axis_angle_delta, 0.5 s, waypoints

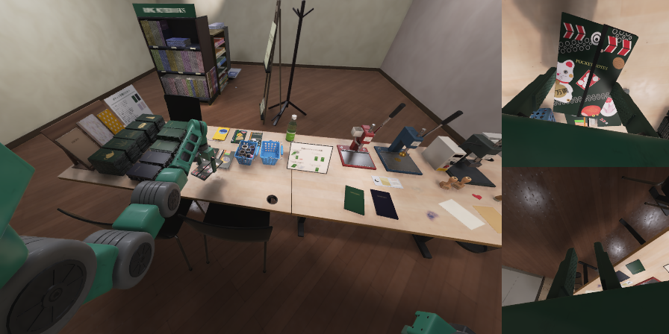R 540 -110 250, 20 4 -98, -21 98 0, 30. L 329 760 99, 0 0 -100, -53 85 0, 94. Base. Head 62 46. Camera 238 71 766, 33 62 -72, 88 -47 0

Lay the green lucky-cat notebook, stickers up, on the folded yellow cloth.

right position: 0.0 0.0 0.0
left position: 0.1 0.0 3.3; rotation: -0.02 0.01 -1.00 21.9; gripper: 8.5
base: 0.0 0.0 0.0
